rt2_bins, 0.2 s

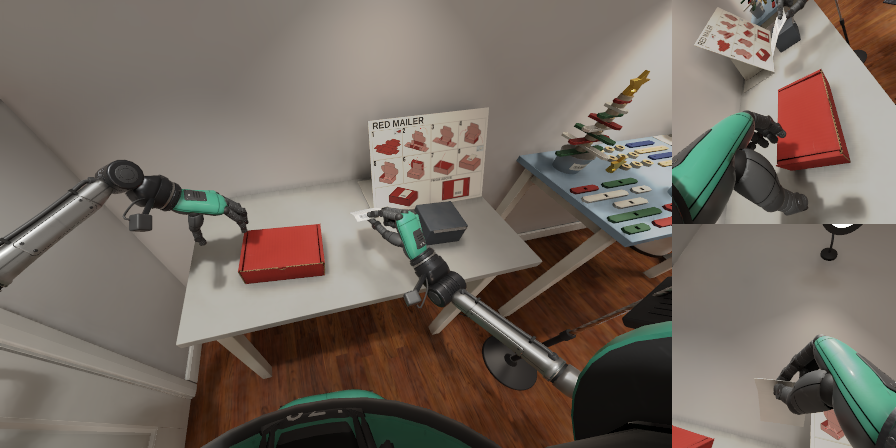R 478 -154 181, 75 60 -28, 39 -7 92, 0, tips 15 43 123, 17 53 125, 7 45 63, -10 43 56, -22 42 51. L 501 204 150, 0 0 -100, -33 94 0, 80, tips 15 1 124, 21 -94 126, 4 -94 125, -13 -95 122, -28 -94 107. Base. Head -8 46. Camera 99 -11 606, 65 -10 -75, -14 -99 1

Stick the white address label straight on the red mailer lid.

0 129 170 128 132 124 127 255 128 129 128 129 127 128 128 128 128 128 128 128 128 128 128 128 128 128 128 128 128 44 128 128 128 128 128 128 128 128 128 128 128 128 128 128 128 128 128 128 128 128
